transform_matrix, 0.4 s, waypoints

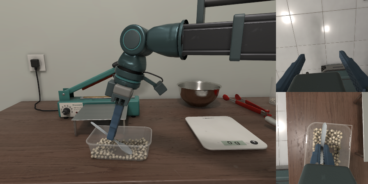R 595 -421 59, 30 -4 -95, -12 -99 0, 6. L 793 170 48, 0 0 -100, 0 -100 0, 80. Camera 528 12 277, 0 -97 -24, -100 1 -2
right matrix: 0.946 -0.120 0.302 0.595 -0.114 -0.993 -0.036 -0.421 0.305 -0.001 -0.953 0.059; gripper: 0.006
left matrix: 1.000 0.000 0.001 0.793 0.000 -1.000 0.001 0.170 0.001 -0.001 -1.000 0.048; gripper: 0.080

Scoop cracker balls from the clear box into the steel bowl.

right matrix: 0.986 -0.120 0.114 0.579 -0.119 -0.993 -0.013 -0.419 0.115 0.000 -0.993 0.049; gripper: 0.000
left matrix: 1.000 0.000 0.002 0.793 0.000 -1.000 0.001 0.170 0.002 -0.001 -1.000 0.048
